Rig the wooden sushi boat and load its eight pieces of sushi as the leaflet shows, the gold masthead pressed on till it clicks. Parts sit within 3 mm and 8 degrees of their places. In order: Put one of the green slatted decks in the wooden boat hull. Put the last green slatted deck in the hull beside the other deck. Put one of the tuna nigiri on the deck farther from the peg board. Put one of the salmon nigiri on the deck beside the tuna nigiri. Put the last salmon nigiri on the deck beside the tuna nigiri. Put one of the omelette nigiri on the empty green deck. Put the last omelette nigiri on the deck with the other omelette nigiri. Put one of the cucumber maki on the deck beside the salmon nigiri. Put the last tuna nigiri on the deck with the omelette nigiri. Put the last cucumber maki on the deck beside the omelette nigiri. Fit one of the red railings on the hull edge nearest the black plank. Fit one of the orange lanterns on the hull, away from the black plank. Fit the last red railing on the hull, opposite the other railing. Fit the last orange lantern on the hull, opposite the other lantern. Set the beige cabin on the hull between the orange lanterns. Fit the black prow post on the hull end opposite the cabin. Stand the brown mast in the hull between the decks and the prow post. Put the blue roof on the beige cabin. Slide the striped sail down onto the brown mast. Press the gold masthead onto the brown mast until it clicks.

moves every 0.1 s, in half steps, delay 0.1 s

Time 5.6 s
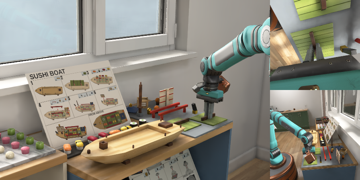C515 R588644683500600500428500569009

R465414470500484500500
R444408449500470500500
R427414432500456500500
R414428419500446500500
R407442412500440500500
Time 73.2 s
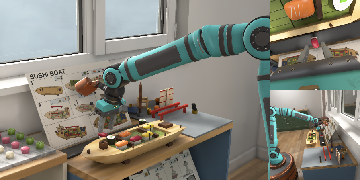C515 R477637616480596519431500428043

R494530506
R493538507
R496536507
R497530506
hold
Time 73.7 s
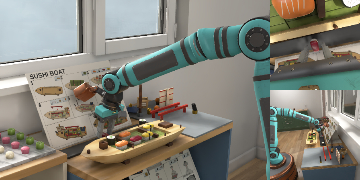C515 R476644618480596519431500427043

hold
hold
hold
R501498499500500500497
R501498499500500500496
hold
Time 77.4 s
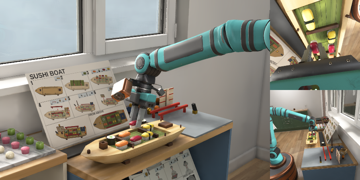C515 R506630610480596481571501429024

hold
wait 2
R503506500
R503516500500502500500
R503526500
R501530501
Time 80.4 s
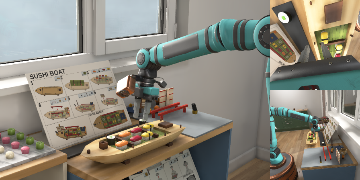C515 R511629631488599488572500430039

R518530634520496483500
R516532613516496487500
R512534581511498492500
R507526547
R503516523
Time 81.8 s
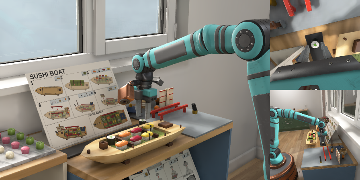C515 R514638659500600500573500432039

R500508497500504500509
R500518497500506500500
R500530497500506500500
R500538500
R500536500
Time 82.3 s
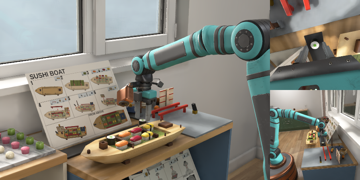C515 R514640658500600500572500430048

R501530499
R501516499
R501506499
hold
hold
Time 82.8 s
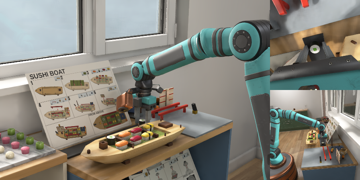C515 R514646658500600500571500430048

hold
R501498499500500500497
R501498499500500500496
hold
R501498499500500500497
hold
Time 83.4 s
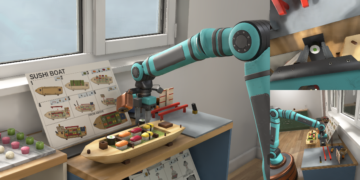C515 R514646658500600500571500430044

R501496499500500500497
hold
R500496500500500500497
hold
R501498499500500500497
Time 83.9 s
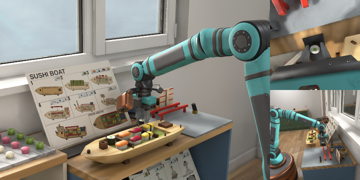C515 R514646658500600500571500430035

R500498497
R500498497500500500497
hold
hold
R501490499
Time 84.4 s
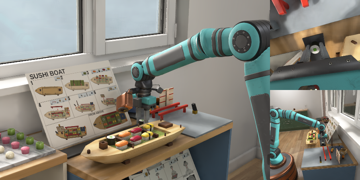C515 R514646658500600500571500430031

R501476499
R503454492
R507430479
R514418460
R520418441
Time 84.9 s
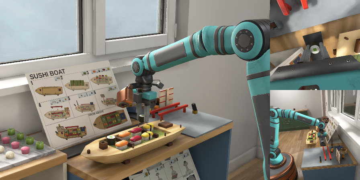C515 R514639657500600500571500430031

R526426421
R532440404
R535452390
R539464380
R540476376
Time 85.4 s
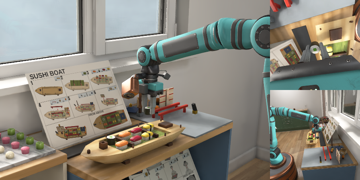C515 R520626640500600500571500430031

R542488374
R537502384
R532518401
R524532425
R517538452
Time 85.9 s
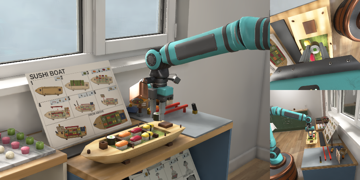C515 R527626617500600500571500430031

R509534475
hold
R503508494
hold
hold
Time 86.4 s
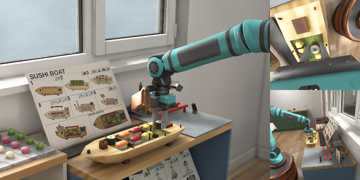C515 R529631613500600500571500430031

hold
R501506499
R501516499
R501526499
R500530500
R501528499
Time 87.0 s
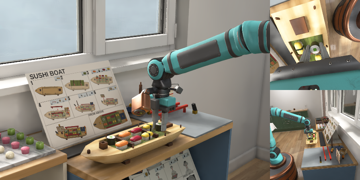C515 R529634613500600500571500430031

R501522499
R501514499
hold
hold
hold
R501500499500500500507
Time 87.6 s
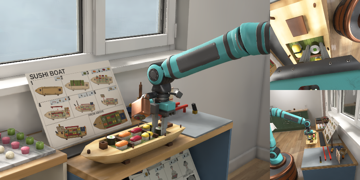C515 R529638613500600500571500430031

hold
hold
hold
R501488499
R501474499
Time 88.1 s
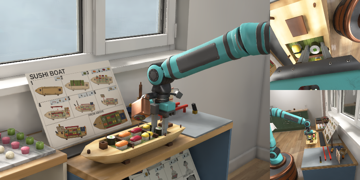C515 R529638613500600500571500430038

R507462504
R517454514
R528454540
R538458569
R540466601
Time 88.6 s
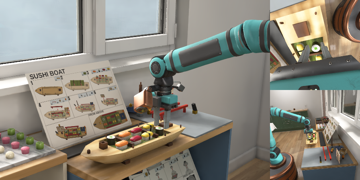C515 R531631616500600500571500430038

R538478620
R533486633
R529492637501498499500
R526496637
R523500637
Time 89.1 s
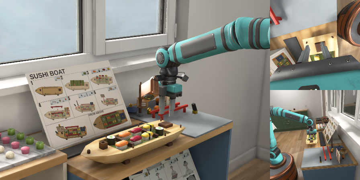C515 R538627641500600499572500430038

R522502639503498500500
R519504639
R518504640
R515504640
R513506639
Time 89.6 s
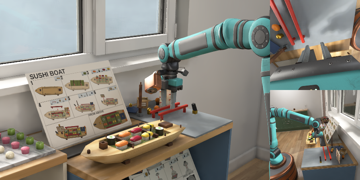C515 R541628669500600500573500431038

R513508639
R513512636
R512520632
R511526610
R507530578
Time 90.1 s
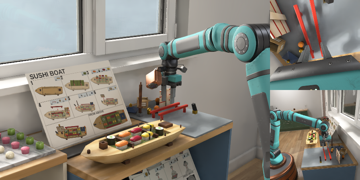C515 R543631696500600500573500431038

R503526545
R501514521
R501504507500498500500
hold
hold
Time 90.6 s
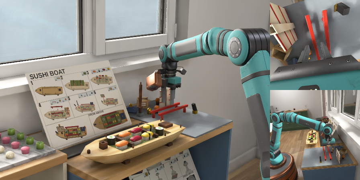C515 R544635705500600500573500431038

hold
hold
hold
R499498496
hold
R497496497
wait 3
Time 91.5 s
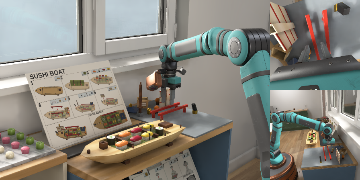C515 R544635704500600500573500432038

R500504497500502500497
R499514499500502500496
R499524499
R499530499
R500528497
R500522497
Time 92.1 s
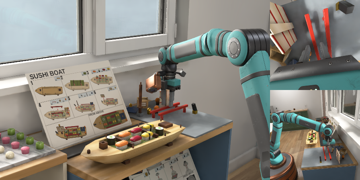C515 R544638705500600500573500431034

R500512497
hold
hold
hold
R500498497501500499466
